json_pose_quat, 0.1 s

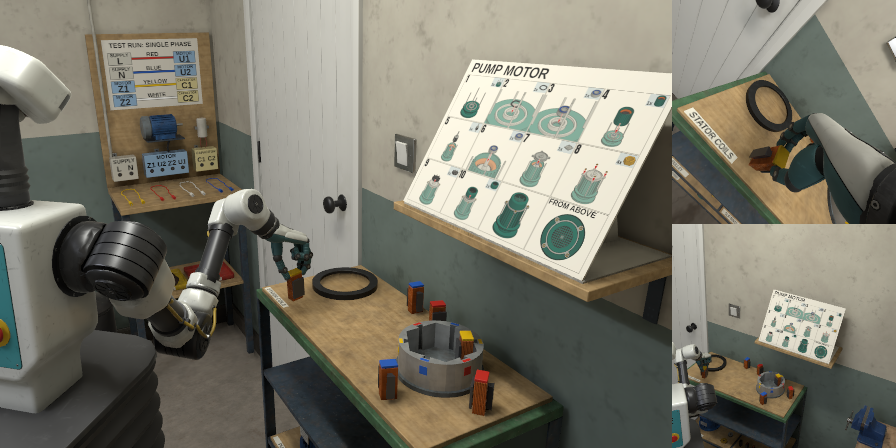R 556 -283 118, -5 -18 -98, 82 -57 6, 26, tips 16 25 124, 23 67 125, 6 66 125, -10 40 60, -21 40 54. Base. Camera -669 -696 693, 92 23 -33, 24 -97 -1
{"arm": {"position": [0.556, -0.283, 0.118], "rotation": [0.066, 0.883, 0.461, -0.064], "gripper": 0.026, "thumb": [0.016, 0.025, 0.124], "index": [0.023, 0.067, 0.125], "middle": [0.006, 0.066, 0.125], "ring": [-0.010, 0.040, 0.060], "little": [-0.021, 0.040, 0.054]}, "base": [0.000, 0.000, 0.000]}

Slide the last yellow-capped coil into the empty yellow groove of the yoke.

{"arm": {"position": [0.551, -0.282, 0.149], "rotation": [0.103, 0.792, 0.601, -0.027], "gripper": 0.012, "thumb": [0.017, 0.050, 0.116], "index": [0.022, 0.054, 0.121], "middle": [0.005, 0.054, 0.120], "ring": [-0.010, 0.041, 0.058], "little": [-0.021, 0.040, 0.052]}}
